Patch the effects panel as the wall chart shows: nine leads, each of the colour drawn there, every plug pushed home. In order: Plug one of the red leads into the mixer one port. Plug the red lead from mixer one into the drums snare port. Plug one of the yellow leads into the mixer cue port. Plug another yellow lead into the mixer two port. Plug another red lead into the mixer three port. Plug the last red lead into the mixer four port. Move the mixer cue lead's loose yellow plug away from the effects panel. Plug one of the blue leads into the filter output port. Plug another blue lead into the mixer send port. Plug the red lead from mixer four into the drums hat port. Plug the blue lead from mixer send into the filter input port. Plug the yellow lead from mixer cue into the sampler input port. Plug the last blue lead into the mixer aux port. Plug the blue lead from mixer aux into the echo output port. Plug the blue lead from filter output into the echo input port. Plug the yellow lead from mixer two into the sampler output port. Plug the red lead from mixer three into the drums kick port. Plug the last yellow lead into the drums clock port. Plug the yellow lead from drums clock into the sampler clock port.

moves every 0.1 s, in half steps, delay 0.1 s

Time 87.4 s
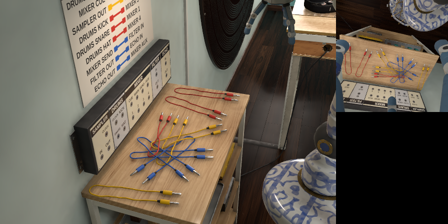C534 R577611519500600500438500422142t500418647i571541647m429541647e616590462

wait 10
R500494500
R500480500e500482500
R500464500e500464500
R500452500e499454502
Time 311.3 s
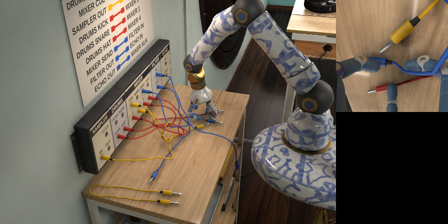C534 R528721566520598497437516576042t500471632i525515633m475515632e558600532

R500486500
R503478499
R503466499
R505458498500502500500
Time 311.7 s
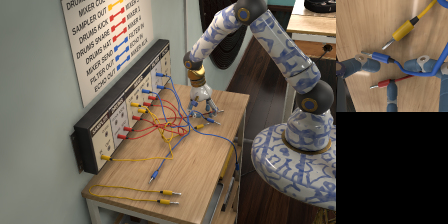C534 R528717566520598497436516576042t500471633i525515633m475515632e559599531

R508456498501506503500
R513456498502520505500
R517456498502536508500
R519458499504556514500
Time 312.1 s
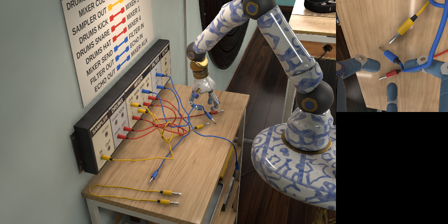C534 R530708565517598496444513582042t500471633i525515633m475515632e564593528

R520460497509570517500
R521464496512570516500
R519472495511562513500
R514480496507544508500
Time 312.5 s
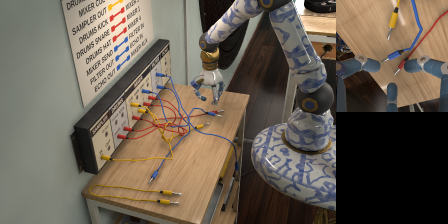C534 R534700565504600497486503599042t500471633i525515633m475515632e574586523

R508488498504528505500
R504494500503514502500
hold
hold
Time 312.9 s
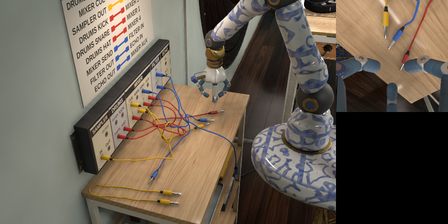C534 R536698565500600500504500600042t500471633i525515633m475515632e578583519

hold
hold
hold
hold
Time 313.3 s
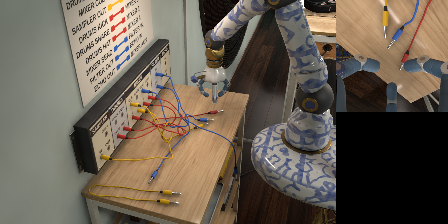C534 R536698565500600500504500600042t500471633i525515633m475515632e578583519

hold
R491502500500498500500t500505500i496497500m504498500
R482504499m504497500
R464508498500496500500t500505500i496497500m504497500
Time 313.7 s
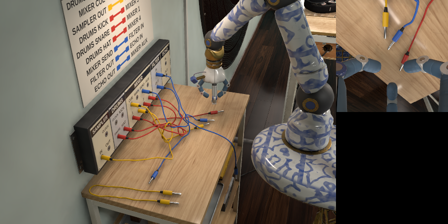C534 R535698565500600500503500600037t500474633i523513633m477514633e578583519

R452512500500492500500t500500499i498499499m502499499
R445514499500492500500t500505497i492495495m508495495
R448512498499492502500t500499500i499500500m501500500
R462508499499494502500t500503499i494497498m506497498
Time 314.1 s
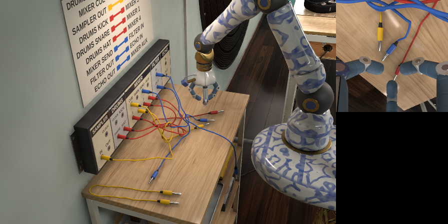C534 R525701564500600500499500600025t500479631i517510630m483510630e571587521

R478506502t500499502i502501503m498501503
R491502500502498501500t500502500i498498500m502498500
Rt500499501i503502502m497501502
R500498500
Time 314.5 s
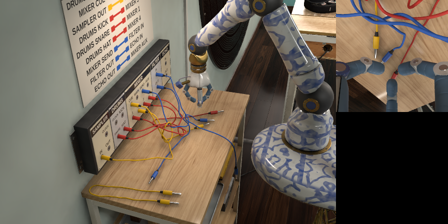C534 R520702564500600500496500600023t500479632i516509632m483509631e568589522

Rm498502501
R499502502499502502500t500501500i500500501m500501500
R499510502503506511500t500503499i497498498m503498498
R496522502510510522500t500502500i499499500m501499500
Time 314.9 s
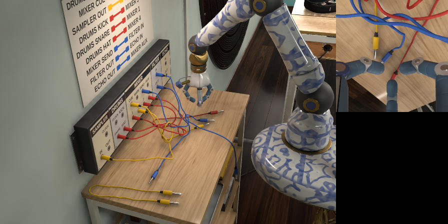C534 R520702564499600500497500600027t500479632i518511633m482511632e568589522

R495540502518518540500t500502499i498498498m502498499
R495554502525524553500t500500501i501500501m500500501
R500560504524522546500
R501558507519516531500i501501501m499501501
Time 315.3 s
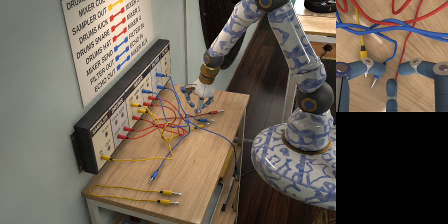C534 R518712565471595515512488599023t500481632i517509632m483509632e573587524

R495550504511508518500
R494540503
R495528502
R496518500
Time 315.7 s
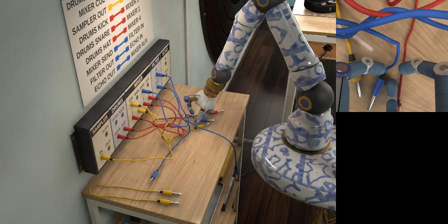C534 R517721566463590523519484597024t500480633i517510633m483510632e574592536

hold
hold
hold
Rt500505500i496498500m504498500
hold
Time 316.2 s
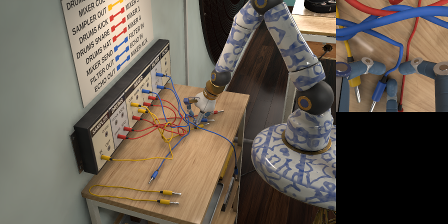C534 R516723566462590522519484597024t500480633i517510633m483510632e573594538

R500500500t500505500i496498500m504498500
Rt500504500i496497500m504497500
Rt500504500i496497500m504497500
Rt500504500i495497500m504497500
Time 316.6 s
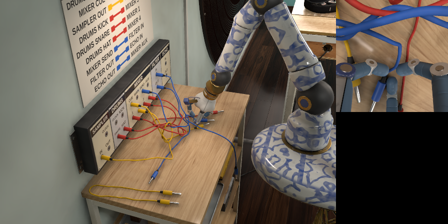C534 R516723566462590522519484597013t500486633i513508633m487507633e573594538

Rt500505500i495497500m505498500
Rt500505500i495497500m505498500
Rt500506500i494497499m505498500
Rt500506499i493496498m505497500
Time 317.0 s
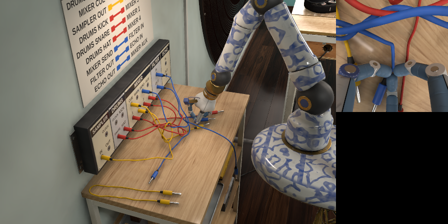C534 R516723566462590522519484597003t500491634i510505634m492505633e573594538

Rt500502498i498499497m505496499
Rt500504497i495497496m503497497
Rt500508495i491495493m507496494
Rt500511493i488493491m510494491
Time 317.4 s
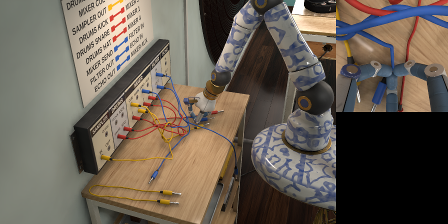C534 R516723566462590522519484597002t500492635i509505635m493504635e573594538

Rt500511492i487492490m511493490
R500502500
hold
hold
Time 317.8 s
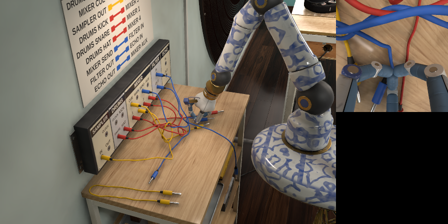C534 R516723566462590522519484597001t500493635i509506635m494505634e573594538

hold
R500502500
hold
hold
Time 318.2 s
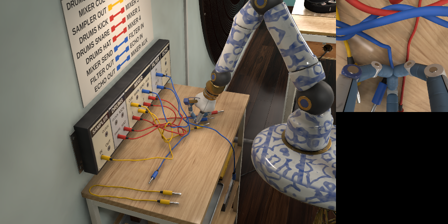C534 R516723566462590522519484597001t500493635i509506635m494505634e573594538

hold
hold
R501496498
R503490499
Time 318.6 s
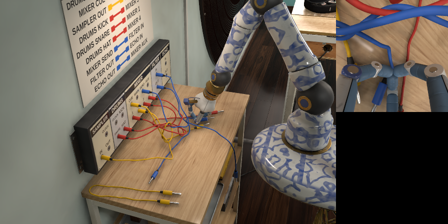C534 R516723566462590522519484597001t500493635i509506635m494505634e573594539

R504480500
R507468499
R508464498
R508468498
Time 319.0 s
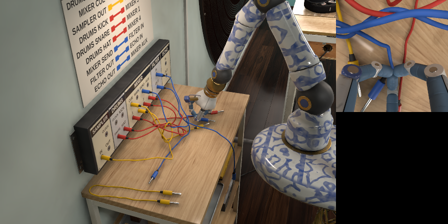C534 R517719566462590522519484597001t500493635i509506634m494505634e575591536

R504478500
hold
R500498500
hold
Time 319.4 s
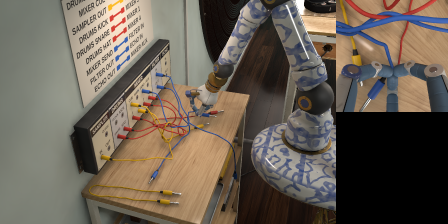C534 R518715566462590522519484597001t500493635i509506634m494505634e578588532

hold
hold
hold
hold
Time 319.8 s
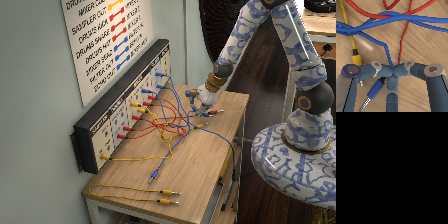C534 R518715566462590522519484597001t500493635i509506634m494505634e577588532

hold
hold
hold
hold
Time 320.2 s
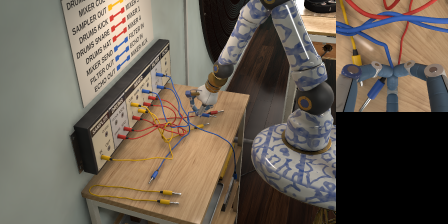C534 R518715566462590522519484597001t500493635i509506634m494505634e577588532

hold
hold
hold
R500496500
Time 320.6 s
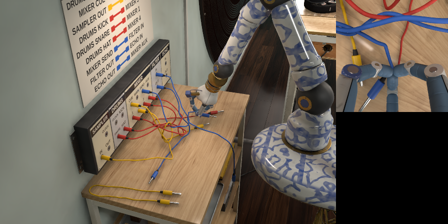C534 R518715566462590522519484597001t500493635i509506634m494505634e577588532

R500492500
R500484500500496500500
R500476500498490499500
R498472499499476497500
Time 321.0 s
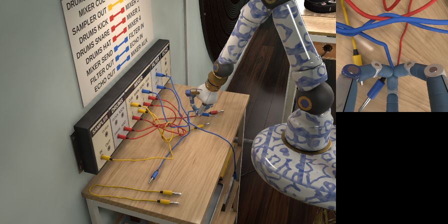C534 R518713566462590522518484597001t500493635i509505634m494505634e578587531

R496470500498460496500
R495470502497444494500
R494470503497432494500
R493470501498424492500
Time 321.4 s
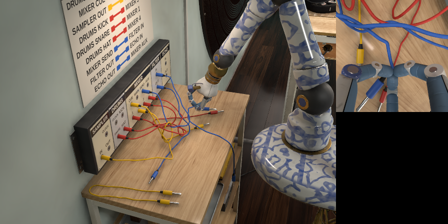C534 R518707566460591511492484598001t500493635i508506634m494505634e585586533

R492470502498422492500
R490470501498422492500
R490470501499422493500
R488472500502424492500
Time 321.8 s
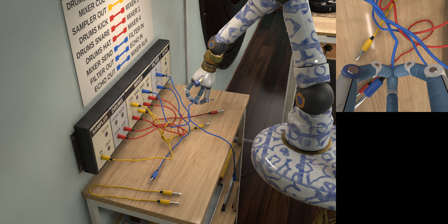C534 R517701565466594490441487579001t500493635i508506634m493504634e590588540

R487472499504424493500
R485472498504424493500
R485472498504424493500
R483474497506424494500
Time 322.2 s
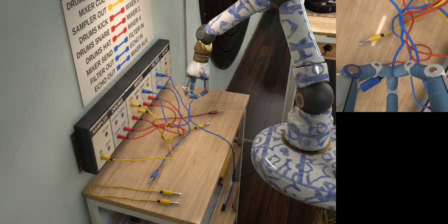C534 R515695565480595477407489536001t500493635i508506634m493504634e588592546

R480474498506424497500
R479476497508424498500e474524517
R477478496508424498500
R476480498508424498500
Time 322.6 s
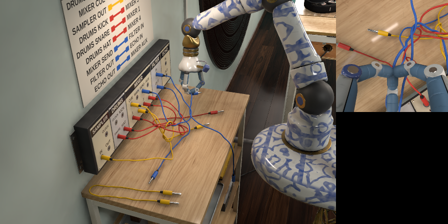C534 R511689564497597476402492481000t500493634i508506634m494505634e582597549

R473482499509424500500
R471486498511424501500
R470490499510424503500
R469496498508426502500
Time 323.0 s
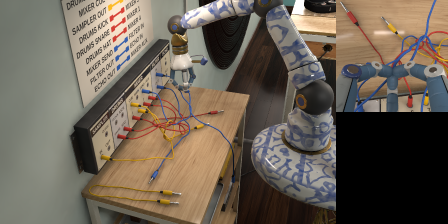C534 R507686564508598484426495432000t500493634i508506634m495504634e576601551

R469500501507432504500
R469502501505444503500
R471504502504460505500
R476506502502478504500
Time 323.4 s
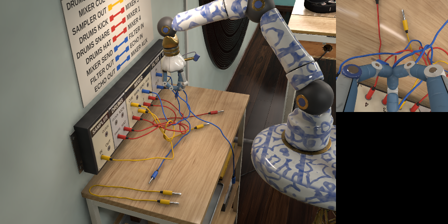C534 R500685564512599493467497406000t500493634i507506634m496504633e570605551

R480506503502490501500
R487504502
R492502502
R497500501
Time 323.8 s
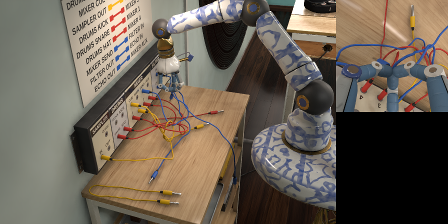C534 R496686565512599495477498403000t500493634i507506634m496504633e566608551

hold
hold
hold
hold
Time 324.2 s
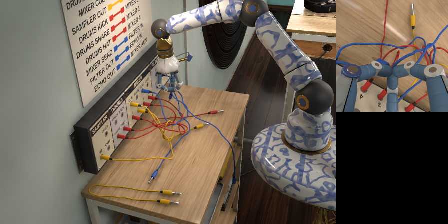C534 R496687565512599496477498403000t500493634i507506634m496504633e566608551

hold
hold
hold
hold
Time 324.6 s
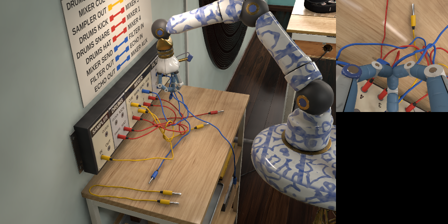C534 R496687565511599496477498403000t500493634i507506634m496504633e566608551

hold
hold
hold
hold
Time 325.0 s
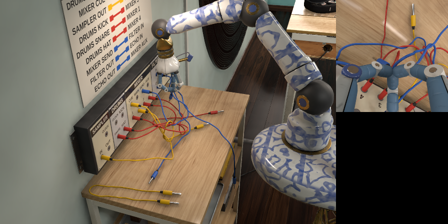C534 R496687565512599496477498403000t500493634i507506634m496504633e566608551

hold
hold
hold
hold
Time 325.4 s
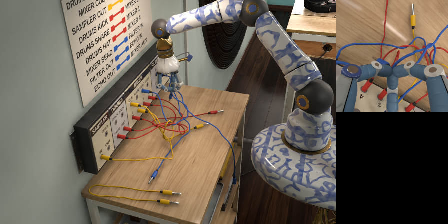C534 R496687565512599496477498403000t500493634i507506634m496504633e566608551

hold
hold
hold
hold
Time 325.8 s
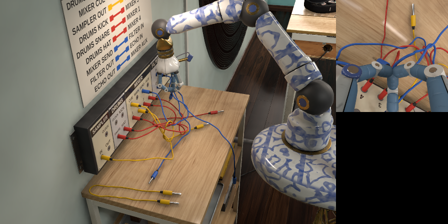C534 R496687565512599496477498403000t500493634i507506634m496504633e566608551

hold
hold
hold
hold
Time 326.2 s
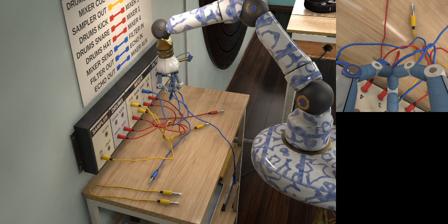C534 R496687565512599496477498403000t500493634i507506634m496504633e566608551

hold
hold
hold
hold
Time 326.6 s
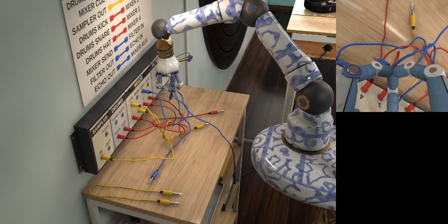C534 R496687565512599496477498403000t500493634i507506634m496504633e566608551

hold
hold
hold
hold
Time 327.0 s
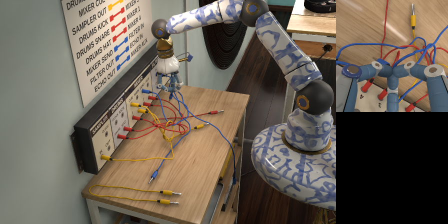C534 R496687565512599496477498403000t500493634i507506634m496504633e566608551

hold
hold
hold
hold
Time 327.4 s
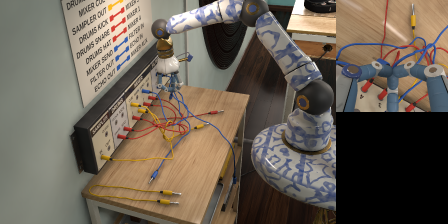C534 R496687565512599496477498403000t500493634i507506634m496504633e566608551

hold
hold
R504500498
R511500497
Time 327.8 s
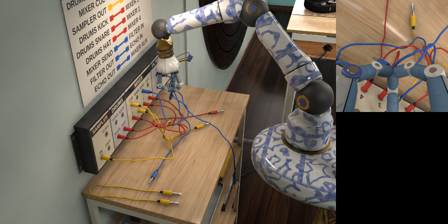C534 R496687565512599496477498403000t500493634i507506634m496504633e566608551

R523500492500508500500
R533502491501518503500e534478501
R542502491501536503500
R547502494501552503500
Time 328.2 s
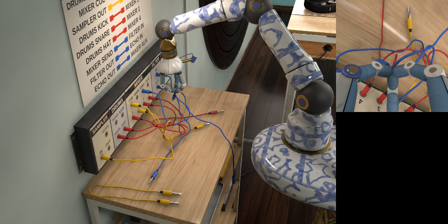C534 R500687564511599495471499404000t500493634i507506634m496504633e570605551

R548504497501566503500
R548506497502574504500
R547508502503578502500
R546508503503578502500
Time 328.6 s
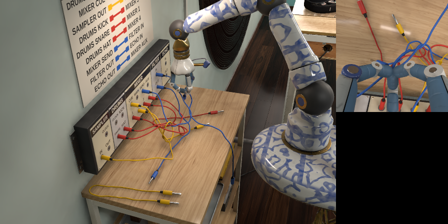C534 R509688563505600494433499426000t500493634i507506634m496504633e579597547

R544512507504578500500
R545514510504578500500
R542518510504578500500
R540522511505578498500e511484481
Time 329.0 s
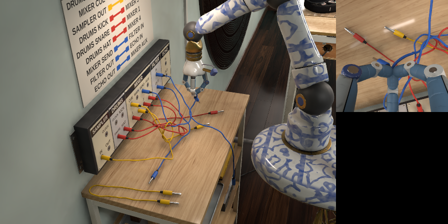C534 R518691564500600495404499473000t500493634i508506634m496504633e584590541

R533526512505570498500
R527530513504560498500
R520532509503544499500
R511530504503528499500
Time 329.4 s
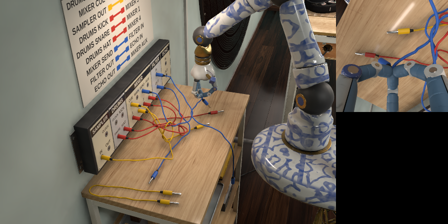C534 R525696567500600499403500524000t500493634i508506634m496504633e586588538

R506520501
R502512501500504500500
hold
R500502500
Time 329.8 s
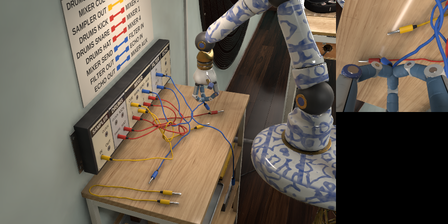C534 R527701568500600500407500536000t500493634i508506634m496504633e584589538

hold
hold
hold
hold
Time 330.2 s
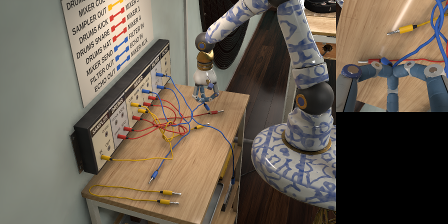C534 R527702568500600500407500536000t500493634i508506634m496504633e584589538

hold
hold
hold
hold
